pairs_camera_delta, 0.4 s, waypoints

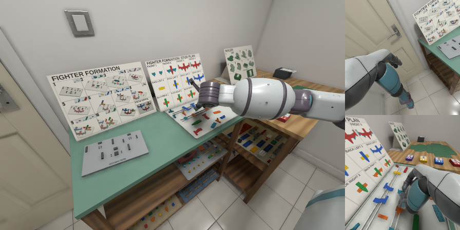R 157 -42 746, -30 43 85, 80 -36 47, 0, tips 24 43 134, 27 73 136, 9 54 81. L -489 152 138, 0 81 58, 55 49 -68, 119, tips 22 14 152, 30 -130 154, 6 -130 154. Base. Head -34 36. Camera 448, 0 -81 -58

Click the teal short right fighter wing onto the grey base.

R: position x=-69 y=+7 z=-57 rotation rx=+0.0 ry=-8.2 rz=-5.9 grip=-1 thumb thumb_x=+1 thumb_y=+5 thumb_z=-2 index index_x=+0 index_y=-4 index_z=-3 middle middle_x=+0 middle_y=+1 middle_z=-1 | L: position x=+0 y=+0 z=+0 | base forward=+0 left=+0 turn_left=+0.0 | head pan=+0.1 tilt=+0.0
